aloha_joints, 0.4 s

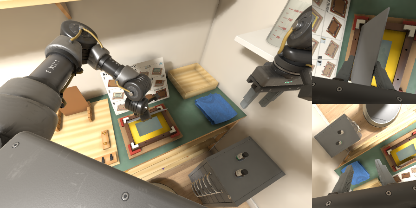R joints 132 24 -114 117 -68 32 157, 450 -170 462, 0 0 -100, -42 91 0, 50. L joints 92 26 -124 123 -64 -41 -45, 481 212 175, 42 3 -91, -68 -65 -34, 45. Torso joints 839. Base. Head 20 52. Camera 121 26 768, 58 21 -79, 34 -94 0
[1.602, 0.448, -2.165, 2.139, -1.111, -0.709, -0.790, 0.41, 2.309, 0.417, -1.987, 2.046, -1.179, 0.556, 2.737, 0.46, 0.839, 0.000, 0.000, 0.000, 0.348, 0.907]

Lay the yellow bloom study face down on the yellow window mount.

[1.453, 0.315, -2.204, 2.092, -1.143, -0.843, -0.659, 0.41, 2.308, 0.416, -1.986, 2.046, -1.179, 0.556, 2.737, 0.46, 0.839, 0.000, 0.000, 0.000, 0.347, 0.907]
